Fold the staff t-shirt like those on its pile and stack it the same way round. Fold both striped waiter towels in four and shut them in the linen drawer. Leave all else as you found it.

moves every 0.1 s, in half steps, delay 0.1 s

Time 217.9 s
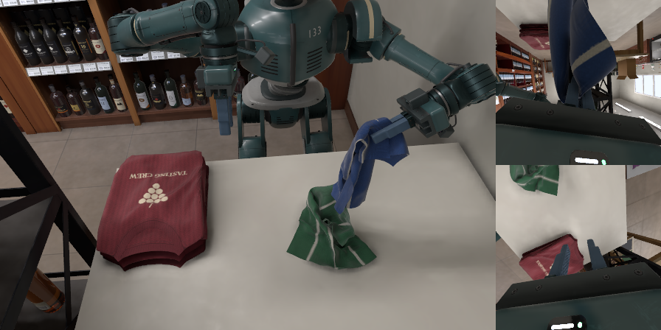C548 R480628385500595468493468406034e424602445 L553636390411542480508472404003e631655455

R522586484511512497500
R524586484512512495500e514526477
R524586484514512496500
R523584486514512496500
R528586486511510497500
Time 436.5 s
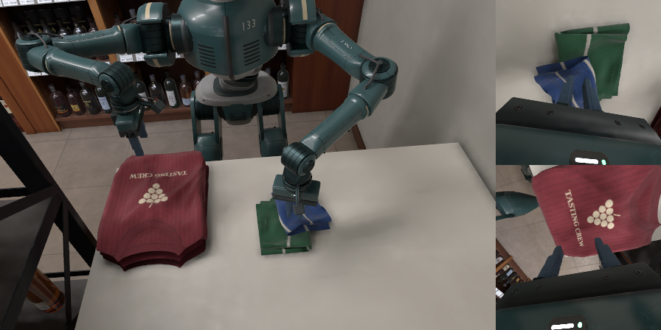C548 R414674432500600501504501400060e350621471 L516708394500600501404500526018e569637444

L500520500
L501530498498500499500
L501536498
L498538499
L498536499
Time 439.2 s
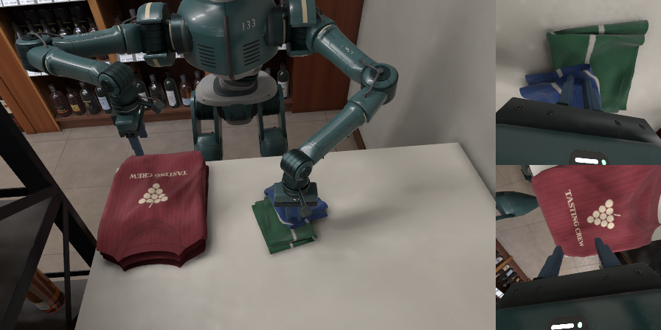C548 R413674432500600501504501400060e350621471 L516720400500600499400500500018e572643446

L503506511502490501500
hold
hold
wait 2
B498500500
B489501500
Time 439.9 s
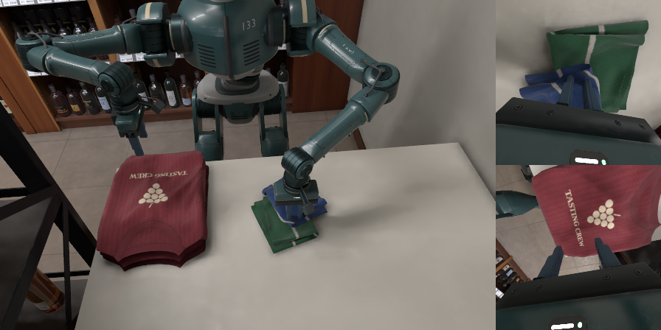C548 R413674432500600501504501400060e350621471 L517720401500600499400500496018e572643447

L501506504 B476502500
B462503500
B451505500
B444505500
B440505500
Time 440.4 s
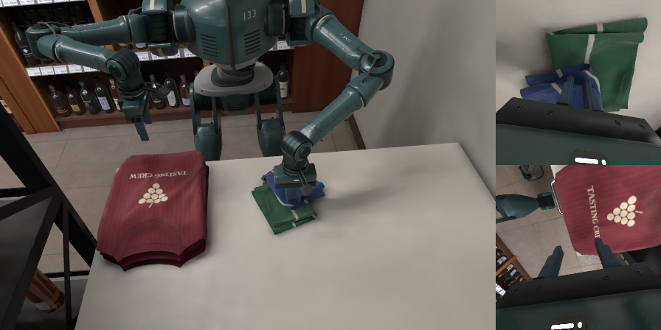C548 R415674453500600501504501400060e351621492 L518720422500600499400500496018e573643468

B440505500
B444505500
B451505500
B461504500
B473503500
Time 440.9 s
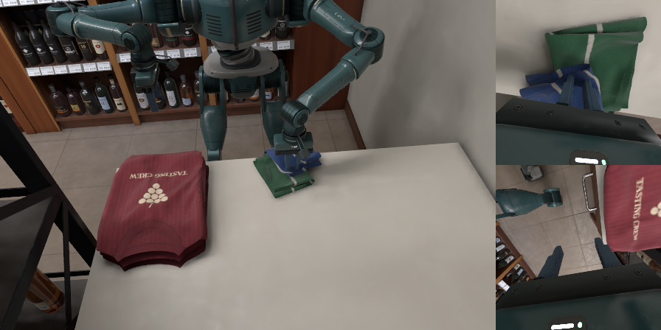C548 R416674482500600500504500400060e352621521 L519720451500600499400500496018e575643497

B487501500
hold
hold
hold
hold
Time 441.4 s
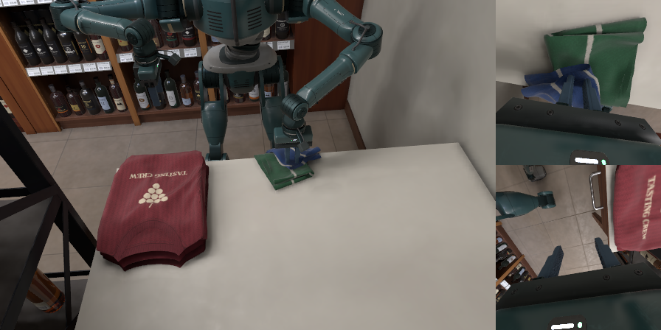C548 R416674485500600501504501400060e353621524 L519720454500600499400500496018e575643500

hold
L500500500
hold
hold
hold
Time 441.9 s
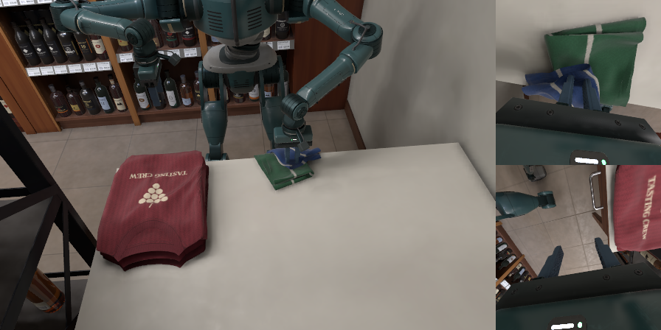C548 R416674485500600501504501400060e353621524 L519720454500600500400500496018e575642500

hold
hold
hold
hold
hold
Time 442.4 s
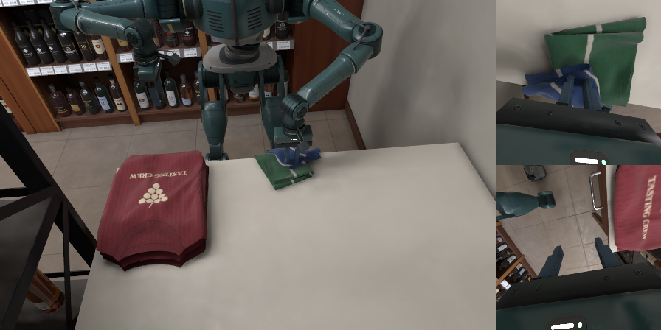C548 R416674485500600501504501400060e353621524 L519720454500600500400500496018e575642500

hold
hold
hold
hold
hold
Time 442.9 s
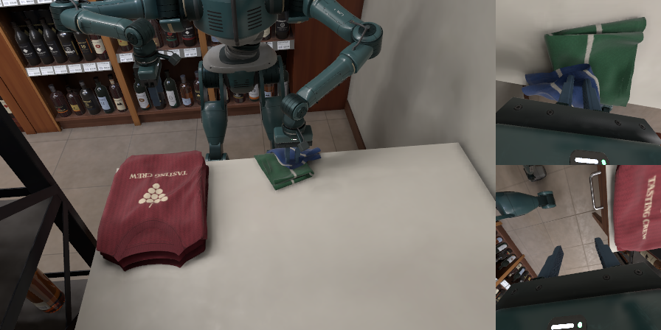C548 R416674485500600501504501400060e353621524 L519720454500600500400500496018e575642500

hold
hold
hold
hold
hold
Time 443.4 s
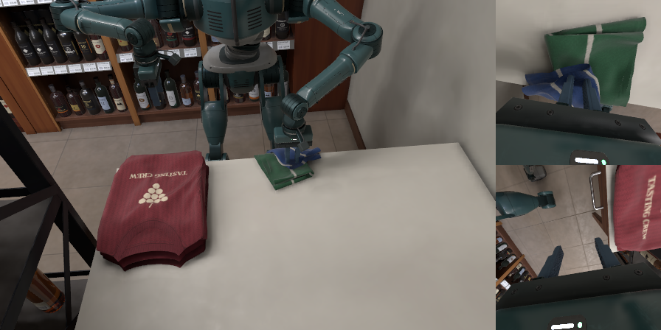C548 R416674485500600501504501400060e353621524 L519720454500600500400500496018e575642500

hold
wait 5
L501502498
L502502494 B499500499
L504502493 B496500498
L507502490500498500500 B494500496
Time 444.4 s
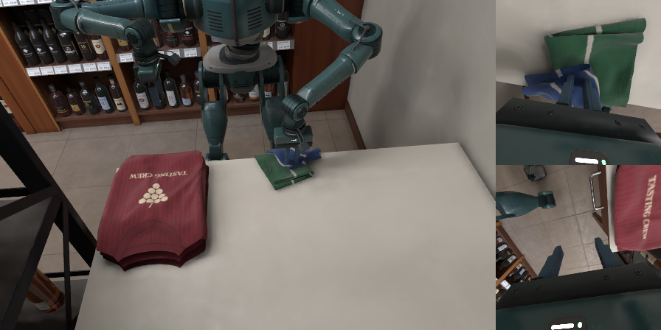C548 R416674486500600501504501400060e352621525 L519720454500600500400500496018e575643500

L509502486 B492501495
L510502482500498500500 B490501494
L510502480500496500500 B488501494
L513502479 B487500493
L514502477500498500500 B486501492
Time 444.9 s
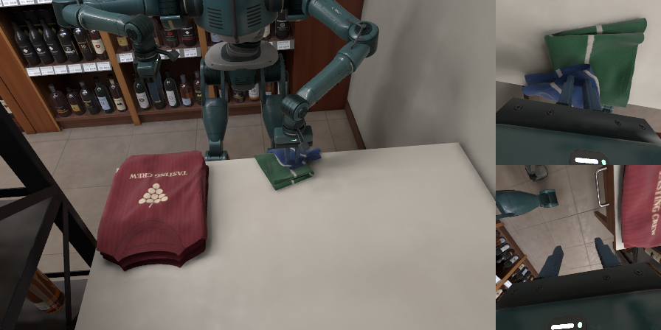C548 R414674494500600501501501400060e351621533 L519720454500600500400500496018e572643503

L514502475500496500500 B485501491
L515502473 B484501491
L517502474500496500500 B484501491
L515502473500496500500 B484501491
L514502475500496500500 B485501491
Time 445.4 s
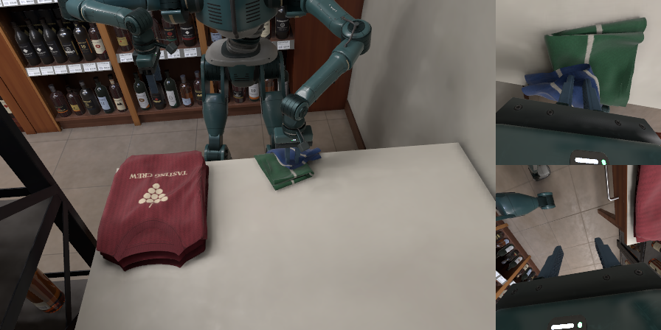C548 R412674504500600501498501400060e350621546 L519720454500600500400500496018e568643508

L514502477 B486501492
L514502477500498500500 B486501492
L513502479500496500500 B487500493
L510502482 B489500493
L507502483500498500500 B491500494
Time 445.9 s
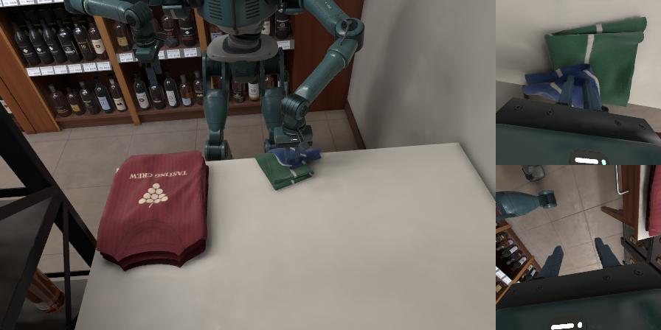C548 R409674513500600501495501400060e350621557 L519720454500600500400500496018e564644511

L507502485500498500500 B492501495
L506502489 B494501497
B496500498
L501502496
L501502498
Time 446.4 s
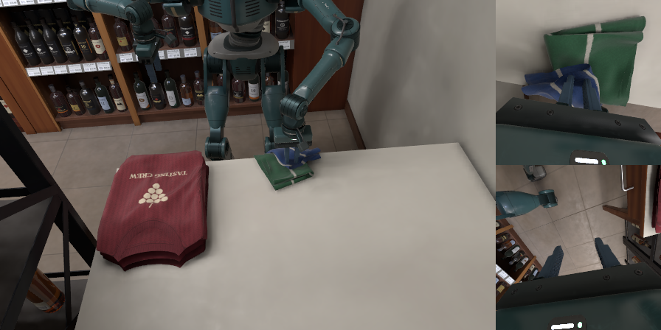C548 R409674516500600501494501400060e349621561 L519720454500600500400500496018e562644513

hold
hold
hold
L500500500
hold
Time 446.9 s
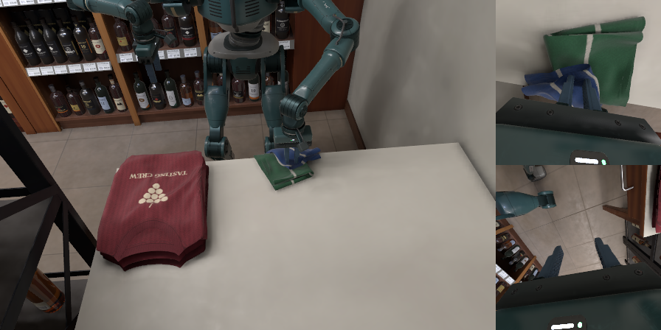C548 R409674516500600501494501400060e349621561 L519720454500600500400500497018e562644513

R500504500
R500512500e500512500 L500500500e502506501
R500518500e500520500 Le504510499
R500524500e500524500 Le504512499
R500528500e500528500 L500498500e504514499
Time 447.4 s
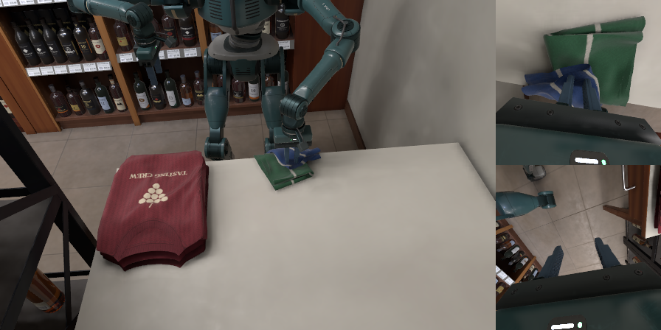C548 R409678516500600501494501400060e349625561 L519720454500600500400500496018e563646513

R500532500e500534500 Le506518500
R500536500e500538500 Le506520500
R500538500e500538500 Le504520499
R500540500e500538500 Le504520501
R500542500e500538500 Le504518501
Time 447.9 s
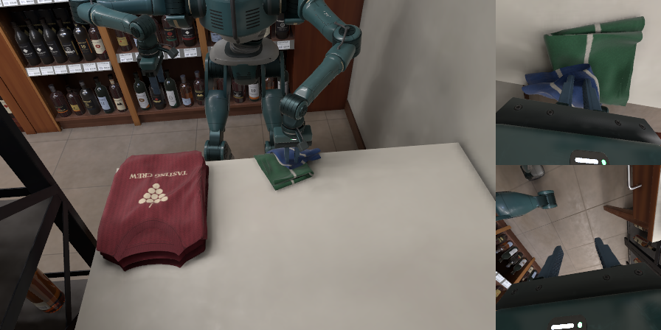C548 R409689516500600501494501400060e349635561 L519720454500600499400500496018e564651513

R500542500e500538500 Le504518501
R500538500e500538500 Le504520501
R500534500e500536500 Le502522501
R501532498e500534500 L500502500e502520501
R500528500e500532500 Le499518502
